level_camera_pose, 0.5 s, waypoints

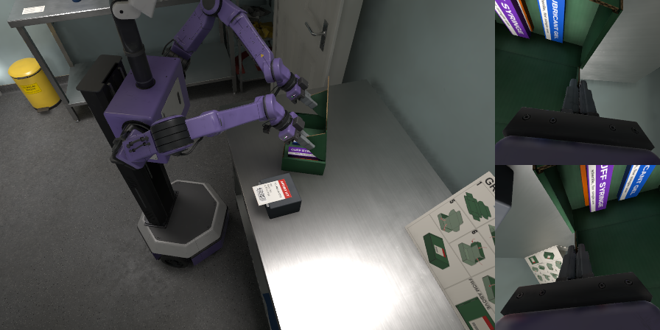R 195 843 727, 72 67 -17, 24 -1 97, 6. L 230 844 934, 73 68 -8, 10 1 100, 6. Base. Camera 1891, -2 80 61, 100 2 0
R549711432572567483524499597006 L557711483573568492510501600006 B500500500

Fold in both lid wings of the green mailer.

R546714432581555481525498597000 L555714484583555490510502599000
